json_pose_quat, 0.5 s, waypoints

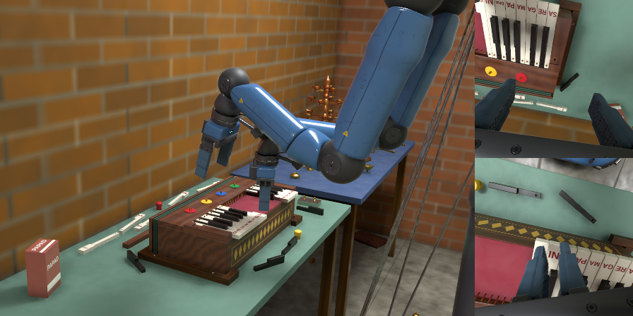R 458 -28 161, 2 -2 -100, -40 92 -2, 18. L 534 136 301, 27 -5 -96, 1 100 -5, 94. Base. Camera -102 1233 677, 44 -86 -27, -88 -47 4
{"right": {"position": [0.458, -0.028, 0.161], "rotation": [0.006, -0.202, 0.979, -0.011], "gripper": 0.018}, "left": {"position": [0.534, 0.136, 0.301], "rotation": [0.134, 0.001, 0.991, -0.026], "gripper": 0.094}, "base": [0.000, 0.000, 0.000]}

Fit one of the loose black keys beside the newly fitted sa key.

{"right": {"position": [0.431, -0.010, 0.146], "rotation": [0.021, -0.385, 0.922, -0.027]}}
